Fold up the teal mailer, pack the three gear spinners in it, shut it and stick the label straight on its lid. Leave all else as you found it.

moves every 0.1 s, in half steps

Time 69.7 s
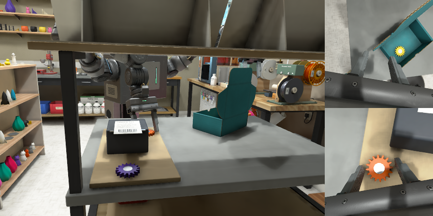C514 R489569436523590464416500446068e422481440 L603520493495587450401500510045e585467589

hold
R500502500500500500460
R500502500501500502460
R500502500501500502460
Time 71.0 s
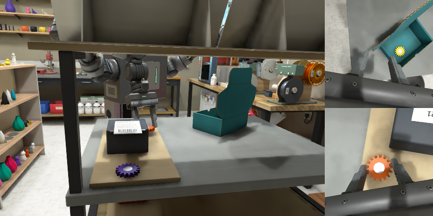C514 R489565436523591464416500445055e421479441 L603520493495587451401500510045e585467589

hold
hold
hold
hold
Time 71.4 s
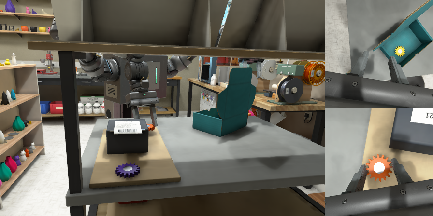C514 R489564436523591464416500445055e420479441 L603520493495587451401500510045e585467589

R524490511500498500500
R553478524501496502500
R578468537501494502500e577464526
R592464544501492502500e585462532
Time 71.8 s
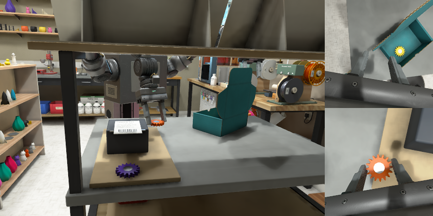C514 R500560441524591466418500443055e429475444 L603520493495587451401500510045e585467589

R600462548500492500500e590466536
R601462550502492499500e590474539
R604466550502490499500e591478543
R605468552503490500500e589482547
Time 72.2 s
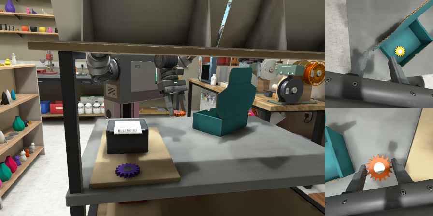C514 R521553450525591468422500438055e447469452 L602519493495587451401500510045e585467589

R606474553501490502500e592488552
R608478555500492500500e591494556
R606486553500492500500e589502557
R602492551502492499500e585508558
